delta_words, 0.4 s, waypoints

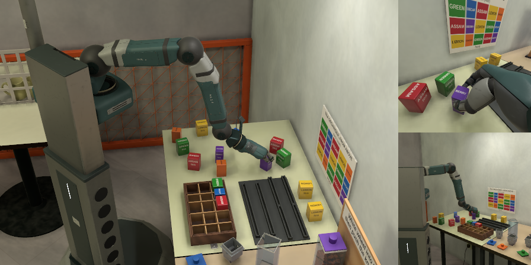R 249 1294 1540, 45 78 44, 71 -1 -71, 21, tips 16 22 124, 16 72 125, 6 44 66. Base. Camera 1356, -1 60 80, 100 2 0

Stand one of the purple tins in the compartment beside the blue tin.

R right 2 up 1 away 1 tipnear 16 ccw 17 tipleft 12 close 15t499505499i501495499m500500500 B500500500
